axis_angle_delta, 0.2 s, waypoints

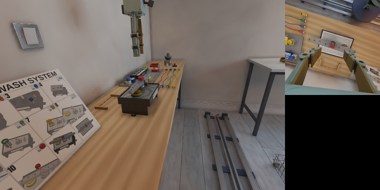R 677 -397 1098, 0 -1 -100, -15 99 -1, 90. Base. Camera 426 307 1162, 31 -87 -39, -95 -30 -7

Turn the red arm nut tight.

done
